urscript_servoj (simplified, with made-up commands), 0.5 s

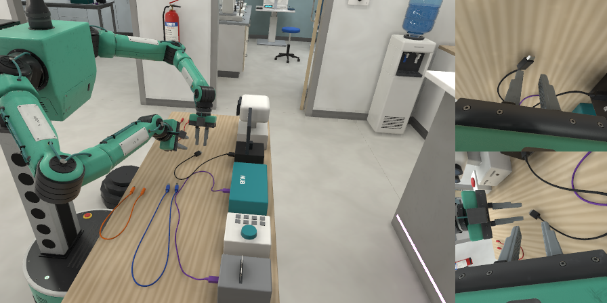R joints 62 44 -84 119 46 -41 94, 545 -30 947, 41 65 -64, -1 -70 -71, 33. L joints 77 35 -96 94 -89 61 -41, 593 92 881, -3 -34 -94, 99 -10 0, 25. Torso joints 684. Base. Camera 775 -1107 1573, -5 85 -52, 100 8 4
right: servoj([1.0845, 0.7712, -1.4654, 2.0751, 0.8060, -0.7073, 1.6442])
right: rq_move(179)
left: servoj([1.3437, 0.6174, -1.6795, 1.6321, -1.5494, 1.0627, -0.7085])
left: rq_move(197)
set_torso([0.684])
set_base([0.000, 0.000, 0.0000])

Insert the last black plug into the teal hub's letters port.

right: servoj([1.2326, 0.6765, -1.5965, 1.9803, 1.0186, -0.7404, 1.3753])
left: servoj([1.3416, 0.6493, -1.6777, 1.6399, -1.5411, 1.0644, -0.7358])
set_base([0.000, 0.000, 0.0001])
